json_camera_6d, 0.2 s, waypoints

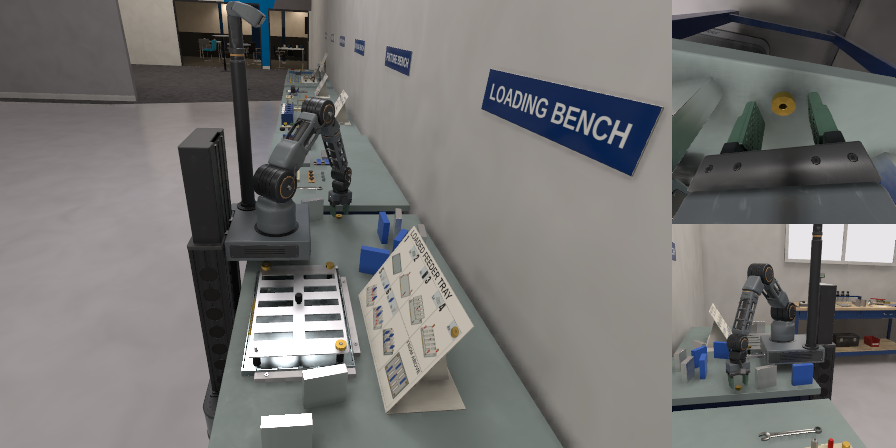R 15 -56 1682, -4 88 47, 90 -17 40, 54. Base. Camera 779, 4 -88 -47
{"arm": {"position": [0.015, -0.056, 1.682], "rotation": [-0.432, -0.442, 0.786, 0.901, -0.171, 0.399], "gripper": 0.054}, "base": [0.000, 0.000, 0.000]}

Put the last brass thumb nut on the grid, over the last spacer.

{"arm": {"position": [0.014, -0.040, 1.690], "rotation": [-0.432, -0.442, 0.786, 0.901, -0.171, 0.399], "gripper": 0.014}, "base": [0.000, 0.000, 0.000]}
